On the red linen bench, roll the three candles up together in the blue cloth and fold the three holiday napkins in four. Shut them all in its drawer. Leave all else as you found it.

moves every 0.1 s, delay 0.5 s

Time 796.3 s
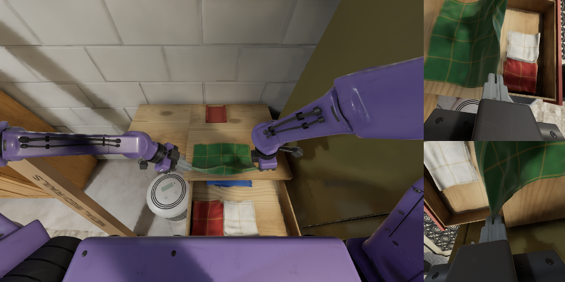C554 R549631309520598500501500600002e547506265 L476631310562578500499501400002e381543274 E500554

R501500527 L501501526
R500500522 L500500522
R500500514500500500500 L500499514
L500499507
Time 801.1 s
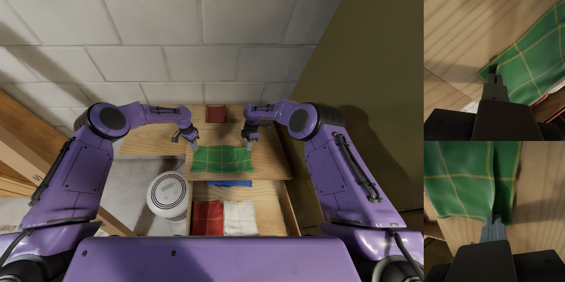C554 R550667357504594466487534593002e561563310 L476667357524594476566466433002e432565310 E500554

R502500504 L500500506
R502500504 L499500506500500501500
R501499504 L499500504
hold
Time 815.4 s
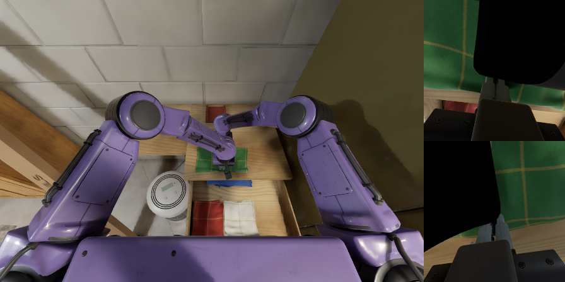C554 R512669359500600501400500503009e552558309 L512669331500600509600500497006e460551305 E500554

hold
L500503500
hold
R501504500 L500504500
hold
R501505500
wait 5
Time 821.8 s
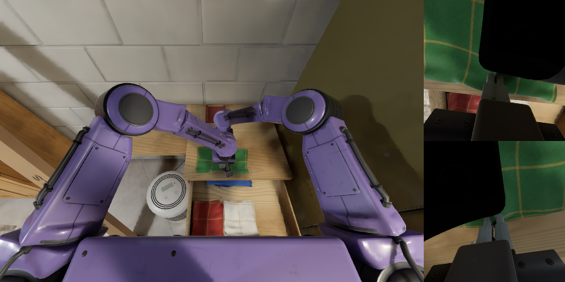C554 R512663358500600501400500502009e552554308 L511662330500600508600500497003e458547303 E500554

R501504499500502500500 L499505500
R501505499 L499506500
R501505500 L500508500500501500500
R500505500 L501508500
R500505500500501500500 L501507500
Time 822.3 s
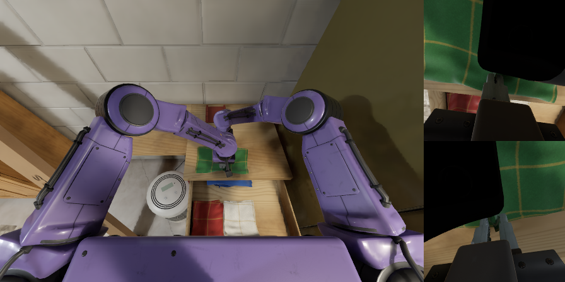C554 R512663358500600501400500503020e552554308 L511663330500600508600500497003e458547303 E500554

L500505500
hold
hold
hold
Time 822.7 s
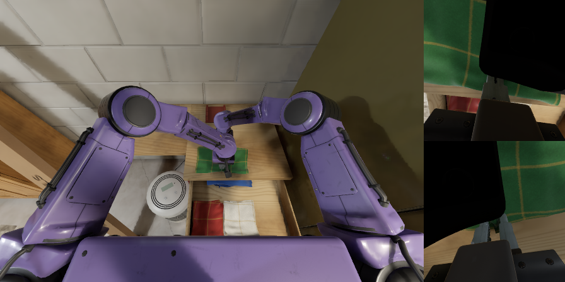C554 R513665358501600500400500504020e552555308 L511665330500600508600500496003e459549304 E500554

hold
hold
R500501500500500500493
R500501500500500500490
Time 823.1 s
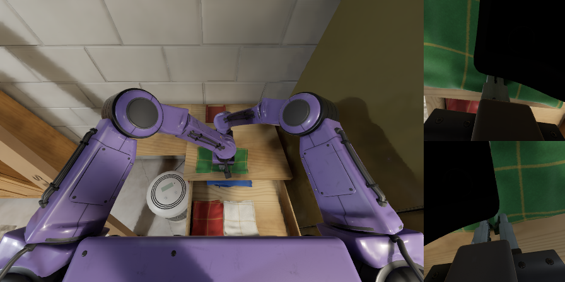C554 R513666358501600500400501505020e552556308 L511667330500600508600500496003e459550304 E500554

R500501500500500500494
R501501500500500500494
R501500500500500500495
hold
R500500500
hold
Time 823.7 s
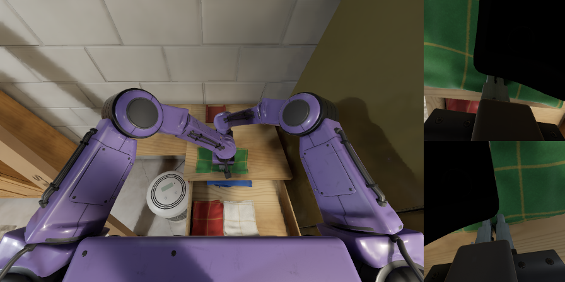C554 R513666358501600500400501505011e552556308 L511667330500600508600500496003e459550304 E500554

hold
hold
hold
R500495500 L500496500
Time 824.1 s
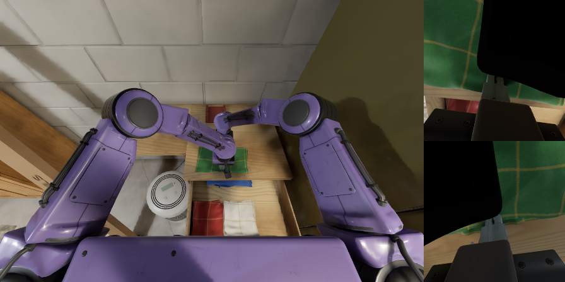C554 R513666358501600500400501505003e552556308 L511667330500600508600500496003e459550304 E500554

R500490500 L500491500
R500485500501500501500 L500486500500501500500
R500482500 L500483499e492490499
R500482500 L500483499e492490499
R500485500 L500486499e493492499
R500490500500499500500
L500496500
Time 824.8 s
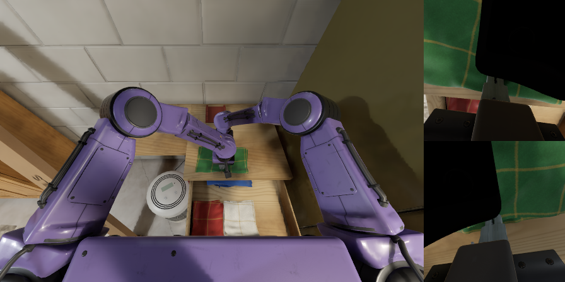C554 R513664358501600500400501505003e552555308 L511665330500600508600500496003e459549303 E500554

R501498500
hold
hold
hold
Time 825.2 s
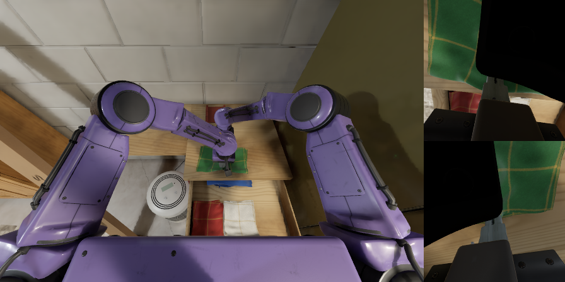C554 R513659358500600501400500505003e553551307 L511660330501600509600500495003e457546303 E500554

R500493500 L500493500
R500486499500501500500 L500486499
R500476499 L500476499
R500470498 L500470498500501500500
R500465498500501500500 L500465498
R501462498 L500463498500501500500e485479492
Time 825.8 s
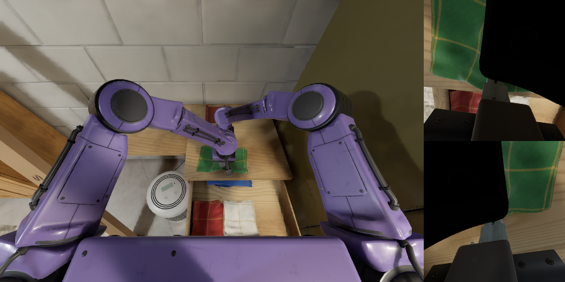C554 R513658358500600501400500504003e554549307 L511659330500600508600500495003e456545303 E500554

R501461499499501500500 L500461498500501500500e484480492
R501461499499502500500 L499461498500501500500e485481492
R500463499 L499463499e487482491
R500467498 L499467499500501500500e489485492
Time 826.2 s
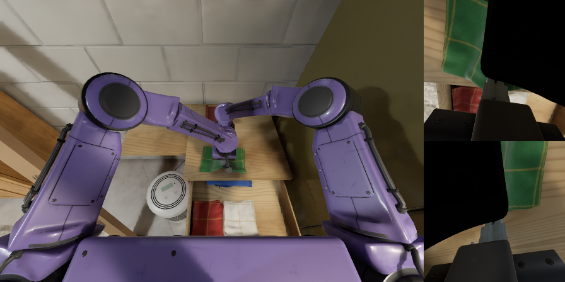C554 R513652358500600501400500505003e555545305 L511653330501600509600500495003e454541301 E500554

R500472499 L500473499e491488493
R500479499 L500479499
R501487500 L500487499
hold
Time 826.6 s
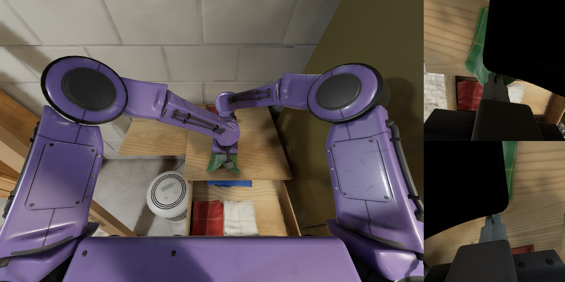C554 R513639357500600501400500506003e557538302 L511640329501600509600500493003e449533298 E500554

R500498500
hold
hold
hold
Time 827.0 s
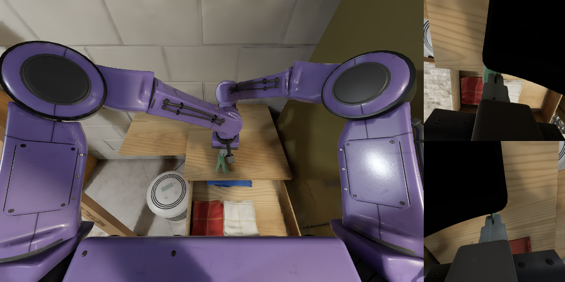C554 R513628357500600501400500507003e559532299 L511629329501600509600499493003e446528296 E500554

hold
hold
hold
hold
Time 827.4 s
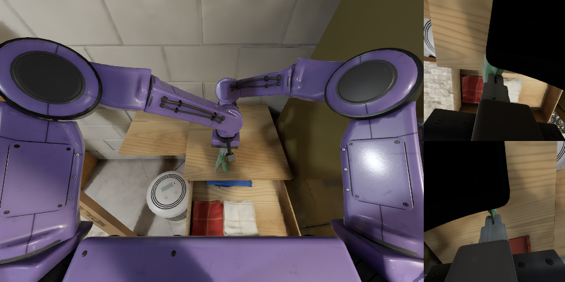C554 R513627357500600501400500507003e559532299 L511628329501600509600500493003e446528295 E500554

hold
hold
hold
B496500497
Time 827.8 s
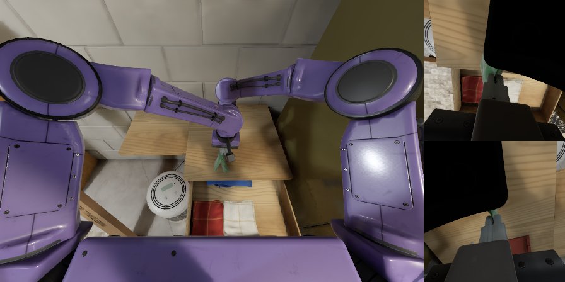C554 R513627357500600501400500507003e559532299 L511628329501600509600500493003e446528295 E500554

B486500487
B472500472
R502497494501501500500 L502498495 B459502454
R504495488 B448503441
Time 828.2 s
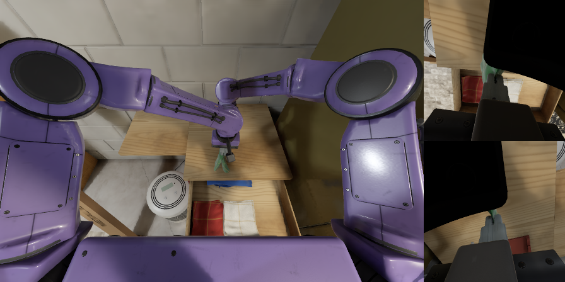C554 R513627357500600501400500507003e559532299 L511628329501600509600500493003e446528295 E500554

L505495485502501501500 B442504436
B439504436
B441504438
B445504443
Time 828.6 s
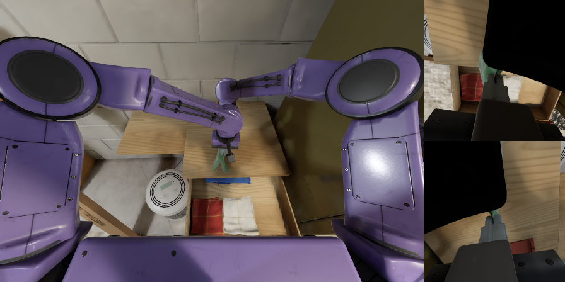C555 R513629353500600499400500508003e561531290 L511629325502600507600499493003e447527287 E500554

B456503454
B470503467
L502512523 B486502483
R496510517
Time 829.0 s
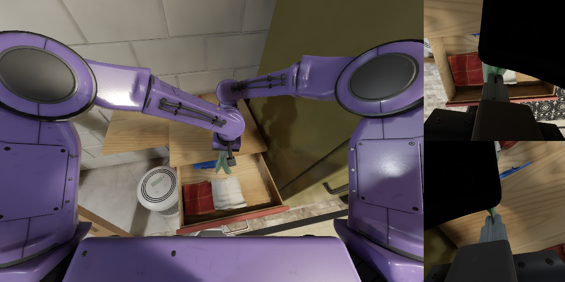C554 R513626354499600502400499508003e558530300 L511628326501599510600500492003e444527294 E500554

hold
hold
L503497493
R512497493501500501500 L512498493501500501500
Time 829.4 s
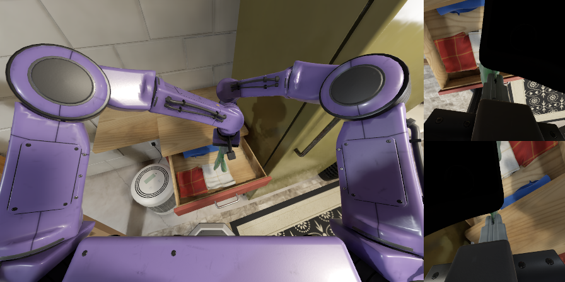C553 R513628362499600501400499508003e557536308 L510629334500600510600501492003e444532304 E500554

R519499496
hold
hold
hold
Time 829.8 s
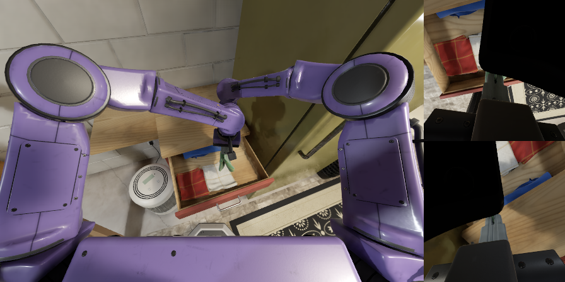C554 R518628358501600500400501508003e569534299 L516629330502600509600498492003e456530296 E500554

hold
L495502505
hold
R502503502 L503502502 B500500499
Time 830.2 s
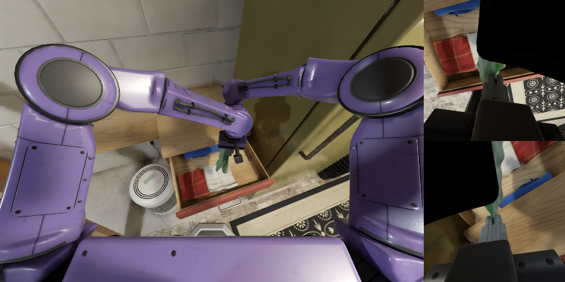C554 R520627357499600501400499508003e570532299 L518629328501600509600500492003e457530296 E500554

R507501499
hold
hold
hold
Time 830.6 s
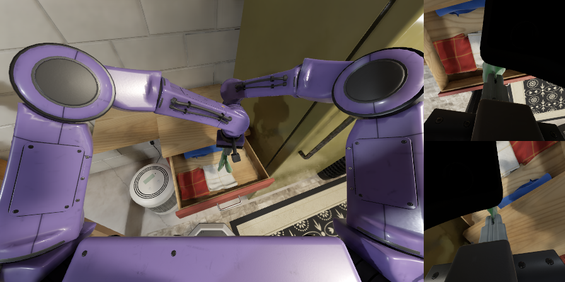C554 R519627358500600501400500508003e569532300 L517628330502600509600499492003e457530297 E500554

hold
R499503504500503500500 L496502507500503500500
R504503505500505500500 L498503508500506500500
R510504505501509500500 L502504510500509500500
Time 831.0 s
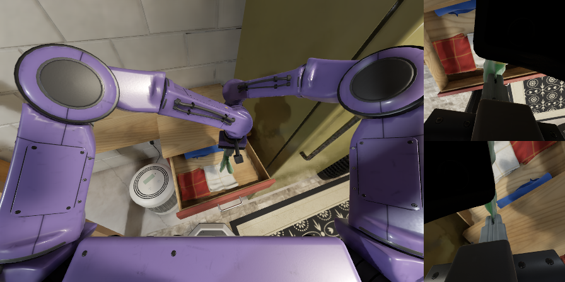C554 R520627357500600501400500508003e571532299 L519628328501600509600500492003e458530296 E500554

R516504506501511500500 L505504511501511501500
R520504507501513501500 L507504513501513501500
R520505508501514501500 L506505514501514501500
R519505509501516501500 L504505516501515501500
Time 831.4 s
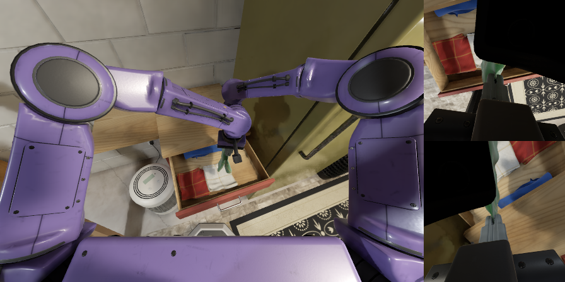C554 R520627357500600501400500510003e571532298 L518628329502600509600499491003e458530295 E500554

R518506510501517500500 L502506517502516501500
R519506510501518500500 L501506518502517501500e474509509
R518506510501517500500 L502507518502518501500
R519506510501517500500 L503507519501518501500
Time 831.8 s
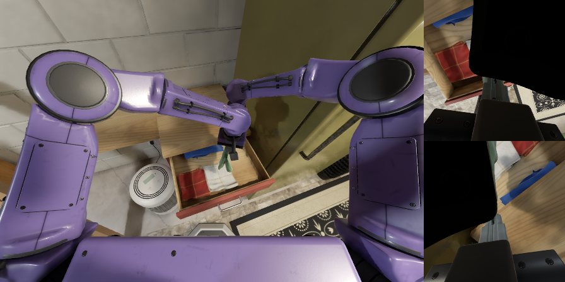C554 R526629359500600502403499524003e572532298 L519630332502600510597500475003e458534298 E500554

R519507510501517501500 L503507519501518501500
R519507509501517501500 L504507519501517501500
R518508508502517500500 L505507519502517500500
R517508508502517500500 L505508518502516500500
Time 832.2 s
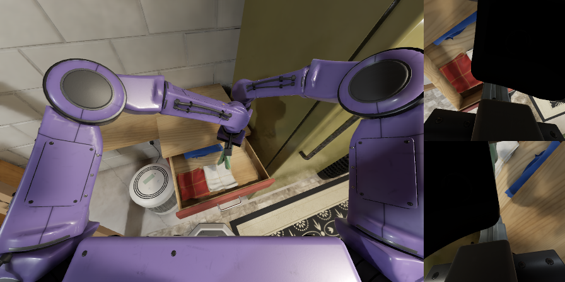C554 R531630362500600503409499541003e573532298 L519631337503599511591501459003e457537300 E500554

R516509508501517500500 L504509519501516500500
R516509508501517500500 L504510521501517500500
R516511508501517499500 L504512523501518500500e478518509
R516512508501518499500 L505513524502518500500e479519509
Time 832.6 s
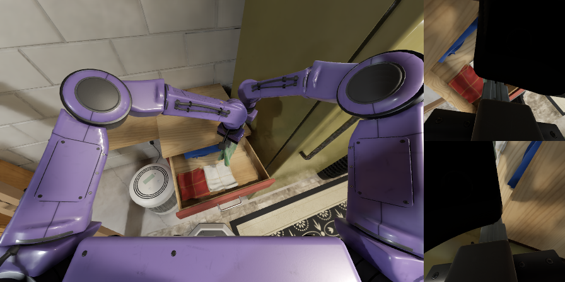C554 R536632365500600504419497558003e573533299 L520633343505599511581502441003e456542303 E500554

R515513508502518499500 L505514524502518499500
R514514507502518499500 L505514523502517499500
R514514506501517499500 L505515522502517499500
R513514506501515499500 L505515521502515499500
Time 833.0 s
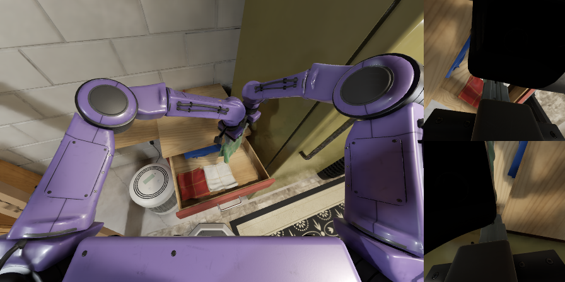C554 R541634368501600506432496573003e573534300 L521636349507599511568503427003e456548306 E500554

R511514506501514499500 L505516519501514499500
R509516504501511500500 L504516516501511500500
R507515504501509500500 L503516513501508500500
R505516502500506500500 L503516510501506500500
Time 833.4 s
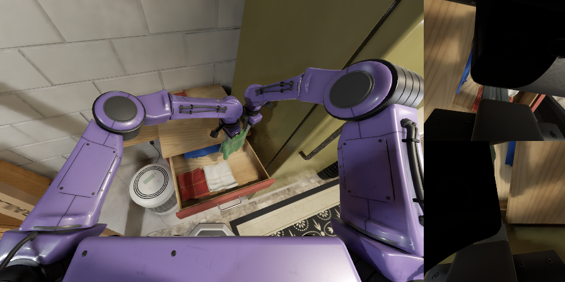C554 R546639371504600507451496587003e571537302 L523641357511599511549504413003e456558309 E500554

R503516502500504500500 L502517508
R502517501500503500500 L502518507500503500500
R503518501 L502519505
R502516501500502500500 L502517505500502500500
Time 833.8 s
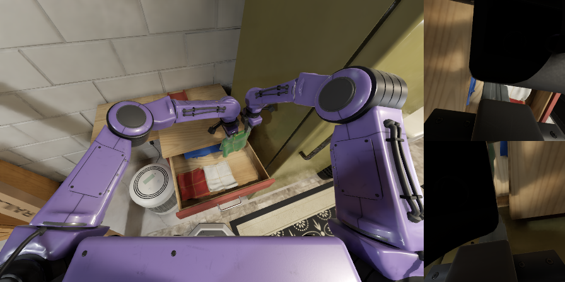C554 R549643372506600507463495593003e569539303 L523645361513599510537504407003e458564309 E500554

R502514501 L502514504
R502509500 L502509504
R502505500
hold
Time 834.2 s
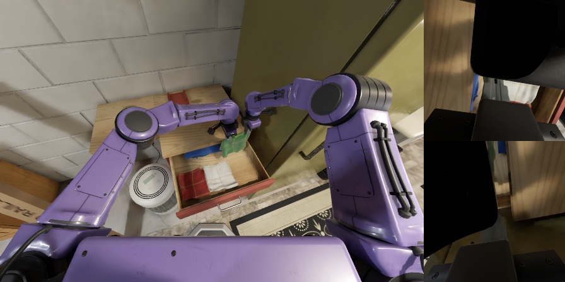C554 R550648373506600507468495594003e569543305 L524650363514599510533505406003e459568309 E500554

hold
L502502502
hold
hold
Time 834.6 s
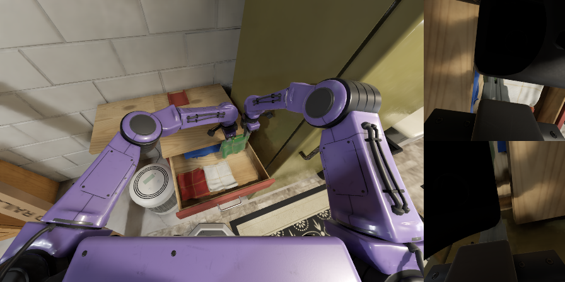C554 R550652373506600507469495595003e568546306 L524654364514599509531505405003e461571309 E500554

R502502501 L502502502500501501500
hold
hold
hold
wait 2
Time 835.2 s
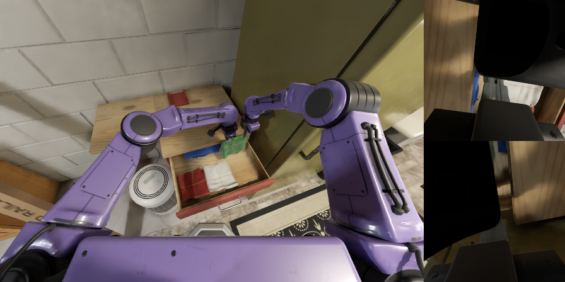C554 R550653373506600507469495595003e568546306 L524654364514599509531505405003e461572309 E500554

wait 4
R501503500502500501500 L501504503502500501500e477497504
R501505500504500502500 L501506503504500501500e477494504
R501507500506500502500 L501509503506500502500e479493504
R502508501507500502500 L501510503507500502500
R501509501508501503500 L501512503508499503500
R501510501509500503500 L501514503509500503500
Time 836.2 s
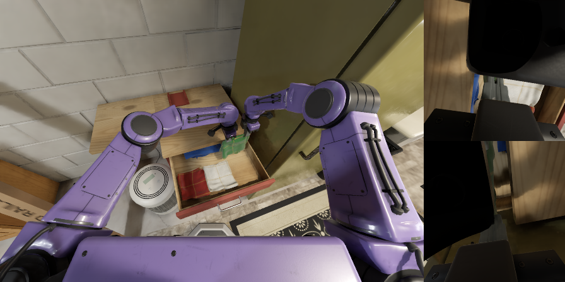C554 R550653373506600507469495595003e568547306 L524654364514599509531505405003e461572309 E500554

R501511501510500504500 L501515504510500504500
R502513501511500504500 L501516504511500504500
R501514501511500504500 L501515504510500504500
R501513501509500503500 L501514503509500503500
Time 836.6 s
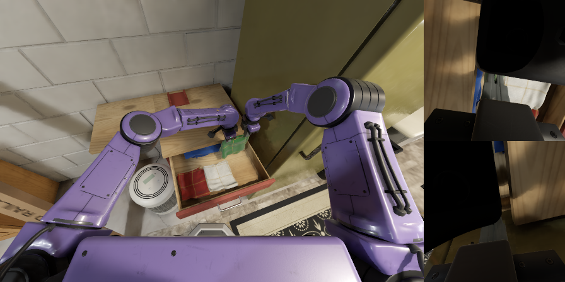C554 R550654373504599513469489594003e569545305 L524656364512598515531511405003e461571309 E500554

R501509501506500502500 L501510503506500502500
R501505501
hold
R500501501 L501502502
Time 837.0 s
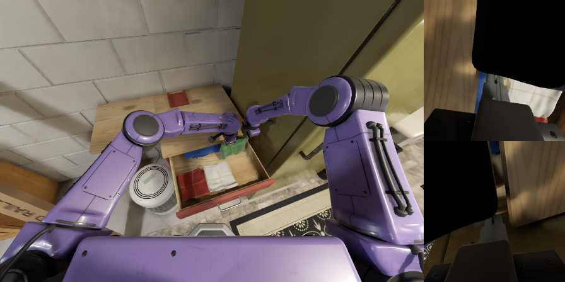C554 R550658373500597525470476592003e569544305 L523661365508596527530524408003e463570308 E500554

hold
hold
hold
R502501500
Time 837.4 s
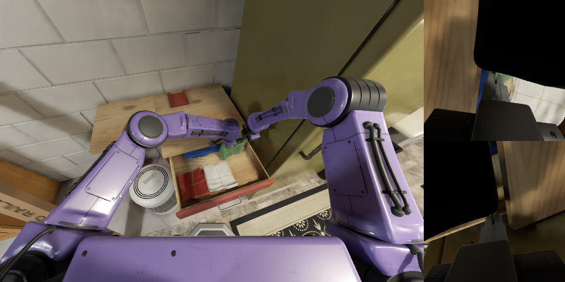C554 R550661374498595532471469591003e568545305 L523663365506594534530530410003e464570308 E500554

hold
hold
hold
L502502502
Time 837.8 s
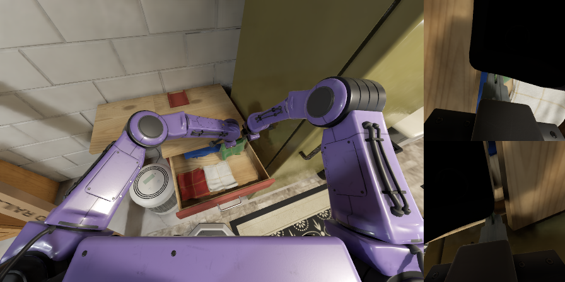C554 R550661374498595532471469590003e568545305 L523664365506594534530531410003e464570308 E500554

R501501501
R500500504 L502502504501500501500
R499500508501500501500 L501503507
R498499512502500501500 L501504509502500502500
R497498515502500501500 L500505511502500502500
R497498514502500501500 L501505510503500502500
R498498512502500501500 L501506509
R499501507 L502508506
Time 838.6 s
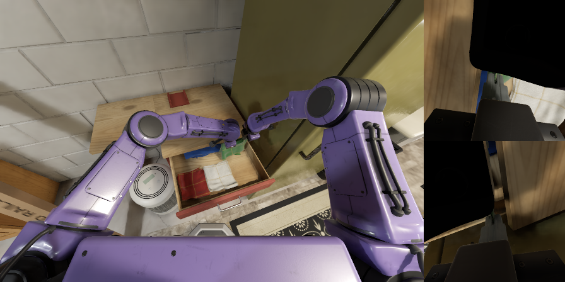C554 R550661374498595532471469590003e568545305 L523663365506594534530531410003e464570308 E500554

R501502503 L503511504
R501505500 L504513503
R502505498 L504514502
R503505495 L504512500
